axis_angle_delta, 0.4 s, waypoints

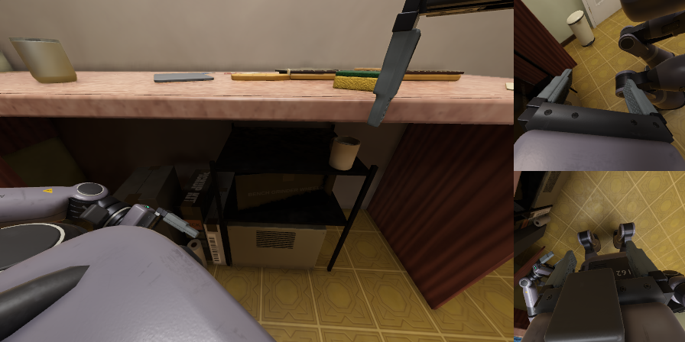R 340 21 275, 0 0 -100, 0 -100 0, 94. L 173 301 -10, 32 -84 -44, -86 -6 -51, 94. Camera 127 56 320, 65 53 -55, 64 -77 0

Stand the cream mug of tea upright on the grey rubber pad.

right position: 0.0 0.0 0.0
left position: 15.5 -4.0 1.5; rotation: -0.56 0.12 0.82 15.1
